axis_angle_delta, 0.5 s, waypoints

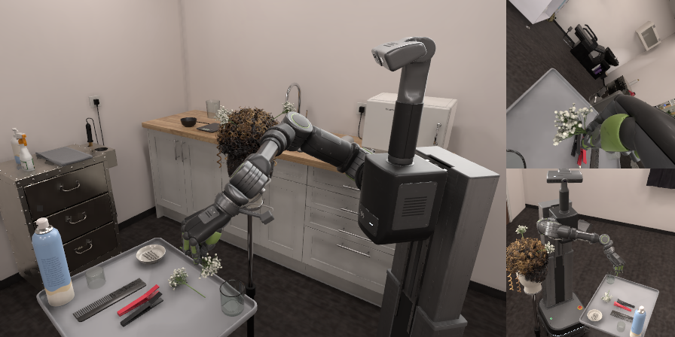R 589 109 1124, 19 -11 -98, 89 43 13, 0, tips 15 44 113, 21 55 110, 6 50 63, -12 47 57, -25 44 53. Camera 575 769 1601, -16 -92 -37, -99 17 0

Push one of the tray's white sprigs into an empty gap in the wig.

position: -8.2 -0.9 9.2; rotation: 0.28 -0.24 -0.93 15.4; thumb: 0.5 1.8 -0.7; index: 0.2 -1.0 -0.3; middle: 0.0 0.0 -0.2; ring: 0.0 0.1 -0.2; little: 0.0 0.0 -0.2
